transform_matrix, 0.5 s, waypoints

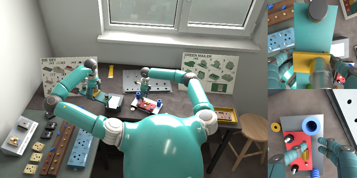R 563 -3 813, -1 1 -100, 84 -55 -1, 24, tips 0 -21 144, 12 20 146, -12 21 147. L 454 334 990, 0 0 -100, 84 -54 1, 65, tips 0 41 145, 12 -41 146, -12 -41 146. Base. Camera -543 214 1979, 71 -9 -69, -12 -99 1
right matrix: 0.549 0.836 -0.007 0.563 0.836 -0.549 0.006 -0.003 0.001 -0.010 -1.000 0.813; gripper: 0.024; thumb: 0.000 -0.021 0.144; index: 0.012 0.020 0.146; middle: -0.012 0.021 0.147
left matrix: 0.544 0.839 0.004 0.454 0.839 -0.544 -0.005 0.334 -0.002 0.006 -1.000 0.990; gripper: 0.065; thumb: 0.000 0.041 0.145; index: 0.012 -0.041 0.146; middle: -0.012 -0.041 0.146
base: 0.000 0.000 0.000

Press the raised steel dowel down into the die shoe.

right matrix: 0.550 0.835 -0.007 0.564 0.835 -0.550 0.001 -0.005 -0.003 -0.007 -1.000 0.793; gripper: 0.027; thumb: 0.000 -0.024 0.147; index: 0.012 0.021 0.146; middle: -0.012 0.020 0.146
left matrix: 0.536 0.844 0.003 0.455 0.844 -0.536 -0.010 0.333 -0.007 0.008 -1.000 0.993; gripper: 0.050; thumb: 0.000 -0.006 0.126; index: 0.012 -0.001 0.135; middle: -0.012 0.000 0.133
base: 0.001 -0.001 0.000
